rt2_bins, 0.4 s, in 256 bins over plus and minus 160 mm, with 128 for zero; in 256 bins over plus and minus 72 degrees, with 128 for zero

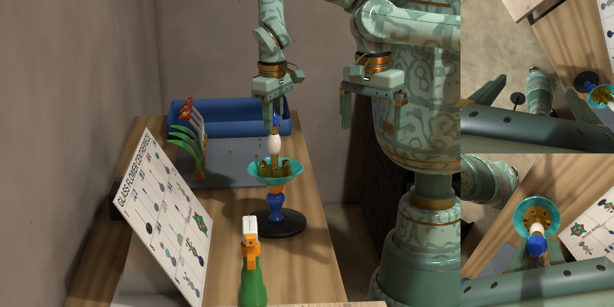R 469 -3 272, 0 0 -100, 84 54 0, 31. L 410 345 360, -1 0 -100, 42 -91 0, 110. Base. Camera 1117 1500 847, -31 -88 -37, -94 35 -4

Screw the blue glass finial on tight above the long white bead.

0 128 128 128 128 128 128 149 128 128 128 128 128 128 0 128 128 128
